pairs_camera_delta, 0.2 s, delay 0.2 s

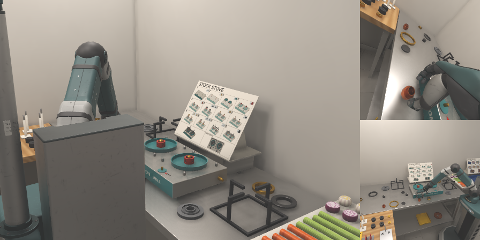R -293 153 1646, -1 96 28, 3 -28 96, 53, tips 15 13 124, 24 80 125, 6 81 125. Base. Camera 695, 1 -96 -29

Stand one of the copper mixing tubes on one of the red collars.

position x=+0 y=+14 z=+4 rotation rx=+0.1 ry=+0.2 rz=+0.0 grip=-1 thumb thumb_x=+0 thumb_y=+0 thumb_z=+0 index index_x=+1 index_y=+0 index_z=+0 middle middle_x=+0 middle_y=+0 middle_z=+0 | base forward=+0 left=+0 turn_left=+0.0
